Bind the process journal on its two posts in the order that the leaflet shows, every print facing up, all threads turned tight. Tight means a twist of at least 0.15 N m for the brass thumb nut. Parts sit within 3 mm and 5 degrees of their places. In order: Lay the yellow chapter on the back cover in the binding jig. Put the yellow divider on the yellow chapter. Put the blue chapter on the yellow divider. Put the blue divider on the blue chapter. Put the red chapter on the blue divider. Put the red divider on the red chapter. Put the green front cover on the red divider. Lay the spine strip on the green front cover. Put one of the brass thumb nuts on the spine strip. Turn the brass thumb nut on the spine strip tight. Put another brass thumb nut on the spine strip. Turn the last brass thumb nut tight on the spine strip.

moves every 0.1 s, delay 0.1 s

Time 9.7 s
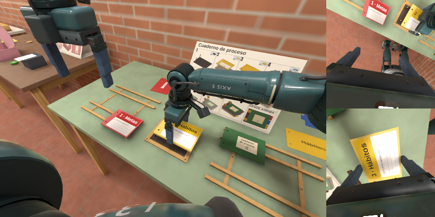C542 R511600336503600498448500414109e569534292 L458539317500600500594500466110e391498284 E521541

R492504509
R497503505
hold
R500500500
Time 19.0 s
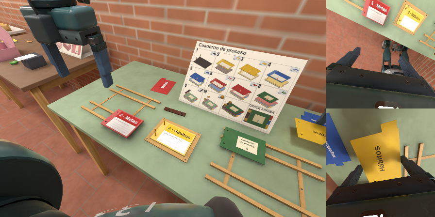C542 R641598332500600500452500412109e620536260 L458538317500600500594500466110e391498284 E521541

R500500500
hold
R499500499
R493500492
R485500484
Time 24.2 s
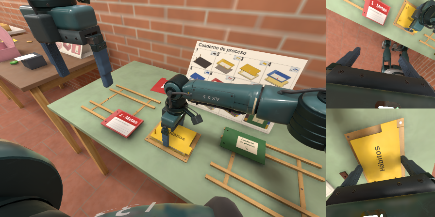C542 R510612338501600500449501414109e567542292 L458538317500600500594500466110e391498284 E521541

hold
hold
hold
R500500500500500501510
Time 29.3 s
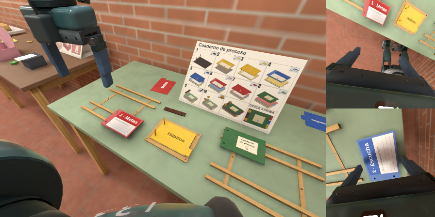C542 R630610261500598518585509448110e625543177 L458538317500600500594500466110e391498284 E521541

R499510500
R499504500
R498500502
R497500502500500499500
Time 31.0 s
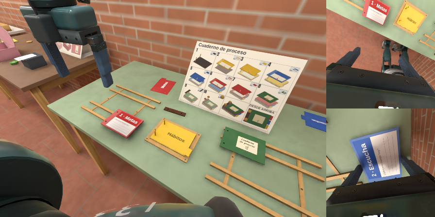C542 R628613262501600500585500447109e630541189 L458538317500600500594500466110e391498284 E521541

R500475500
R500469501499500501500
R500469501
R500476501
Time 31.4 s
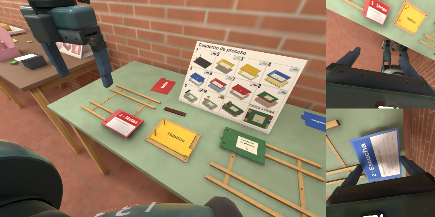C542 R628601262500600500585500447109e630541187 L458538317500600500594500466110e391498284 E521541

R500485500
R500493500
R500498500
hold
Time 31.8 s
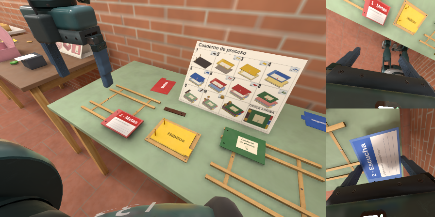C542 R628597262500600500585500447109e630541187 L458538317500600500594500466110e391498284 E521541

hold
R493500505500503500500
R484500510500506500500
R474500517500510500500
R464499524501514500500
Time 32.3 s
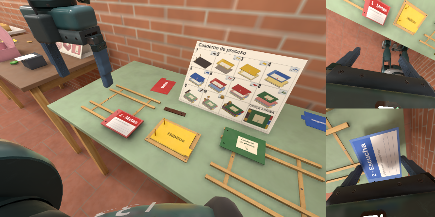C542 R620597268500600500578500437109e632540192 L458538317500600500594500466110e391498284 E521541

R455499531501518500500e511489542 Le500500500
R448500536500520500500e510486556
R446500537500521500500e506485562
R444501536500522501500e500487565
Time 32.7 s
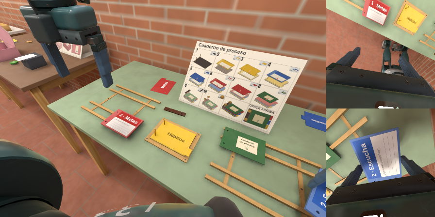C542 R600597280501600500559499419109e635535215 L458538317500600500594500466110e391498284 E521541

R445500537501522500500
R445500538501522500500
R445501538500522501500
R445501538500523501500e472494566
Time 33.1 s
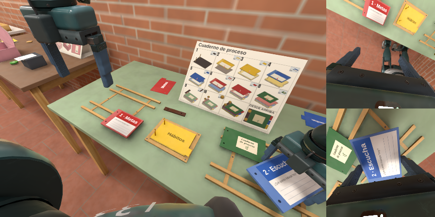C542 R575597296500600499529499404109e629531245 L458538317500600500594500466110e391498284 E521541

R445501538501523500500e466494562
R444501538501522500500e462498557
R445501538501522500500e457500552
R445501538501522500500e453500547
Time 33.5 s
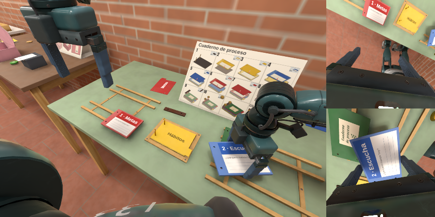C542 R551598312501600499496499400109e611529270 L458539317500600500594500466110e391498284 E521541

R445502538501522500500e449503542
R446502537501522500500e446504537
R451502534501520500500
R458501530501517501500
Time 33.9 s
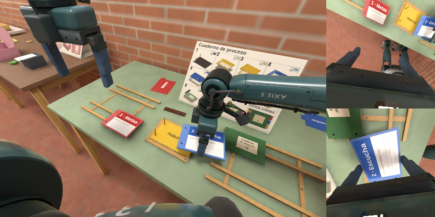C542 R527599326501600499465500406109e588531286 L458538317500600500594500466110e392498284 E521541

R467501524501513501500
R475500519501510500500
R484500513500507500500
R491500508500504500500
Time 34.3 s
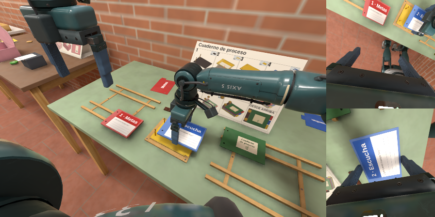C542 R515599335501600499450499414109e574533291 L458538317500600500594500466110e392498284 E521541

hold
R499500501
hold
R501500500500501500500
hold
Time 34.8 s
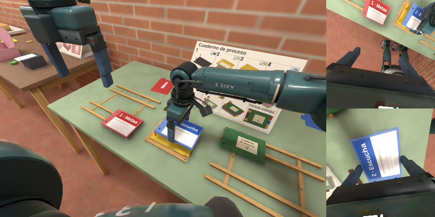C542 R514599335501600499448500414109e573533291 L458538317500600500594500466110e391498284 E521541

hold
R493501504
R487503508
R488504507
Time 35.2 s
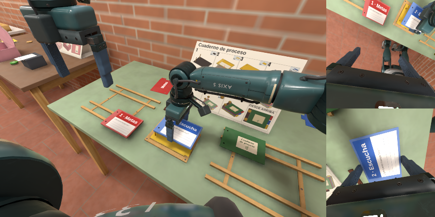C542 R511600337501600499448499414109e569534292 L458538317500600500594500466110e391498284 E521541

R493505505
R496503502501500501500
hold
hold
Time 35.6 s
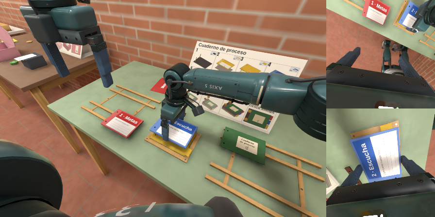C542 R509601338500600500448500414109e567535292 L458538317500600500594500466110e391498284 E521541

hold
R501501500
R501502500
R501504500
R500505500
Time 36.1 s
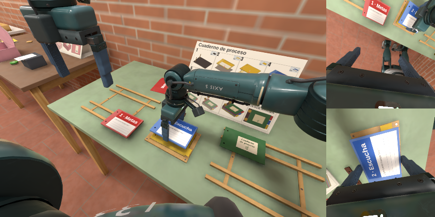C542 R510603338500600500448500414109e567536292 L458538317500600500594500466110e391498284 E521541

R500509500
R500513500
R500515500
R500515500
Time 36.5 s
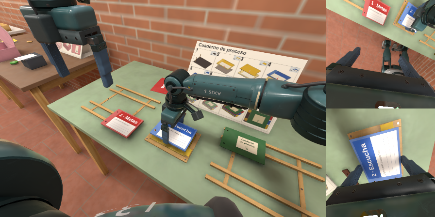C542 R510607338500600500448500414109e567538292 L458538317500600500594500466110e391498284 E521541

R500510500
R500504500
hold
hold
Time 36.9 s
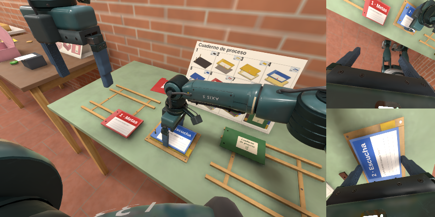C542 R510610338500600500448500414109e567540292 L458538317500600500594500466110e391498284 E521541

R500500500
hold
R500500500500500500510
hold
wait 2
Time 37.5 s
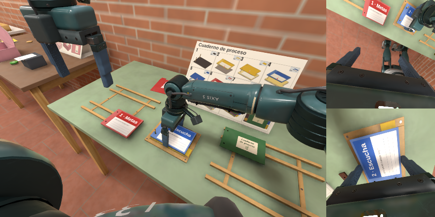C542 R510610338500600500448500414110e567540292 L458538317500600500594500466110e391498284 E521541

R500500500500500500493
hold
hold
hold
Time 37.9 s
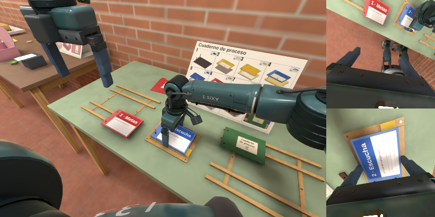C542 R510610338500600500448500414109e567540292 L458538317500600500594500466110e391498284 E521541

hold
hold
R500499500
hold
hold
R500499500
hold
hold
R500500500500500500510
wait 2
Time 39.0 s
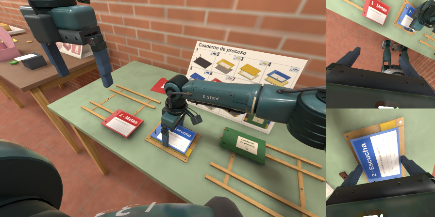C542 R510610338500600500448500414110e567540292 L458538317500600500594500466110e391498284 E521541

hold
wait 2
R500497500
R500494500
R500487501
